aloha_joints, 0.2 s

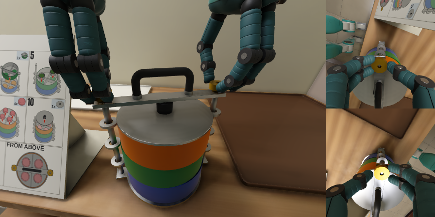R joints 85 50 -60 110 93 -96 -123, 405 -94 197, -1 5 -100, -93 -36 0, 25, tips 0 -22 145, 12 21 146, -12 21 146. L joints 127 51 -112 115 -63 60 83, 373 84 193, -4 -1 -100, 99 15 -4, 20, tips 0 19 145, 12 -17 146, -12 -19 146. Torso joints 481. Base. Head -1 30. Camera 199 -1 261, 87 -1 -50, -1 -100 0
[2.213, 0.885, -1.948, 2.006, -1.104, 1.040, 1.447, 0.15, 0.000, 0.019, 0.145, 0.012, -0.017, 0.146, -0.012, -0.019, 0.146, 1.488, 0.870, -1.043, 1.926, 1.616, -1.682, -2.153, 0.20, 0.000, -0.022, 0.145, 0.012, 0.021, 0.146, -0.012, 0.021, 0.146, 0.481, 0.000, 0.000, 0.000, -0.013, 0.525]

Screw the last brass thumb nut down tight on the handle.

[2.147, 0.885, -1.863, 1.997, -1.154, 1.118, 0.976, 0.04, 0.000, 0.010, 0.142, 0.012, -0.012, 0.144, -0.012, -0.012, 0.144, 1.497, 0.845, -1.056, 1.903, 1.613, -1.708, -2.354, 0.14, 0.000, -0.018, 0.145, 0.012, 0.017, 0.146, -0.012, 0.017, 0.146, 0.481, 0.000, 0.000, 0.000, -0.013, 0.525]
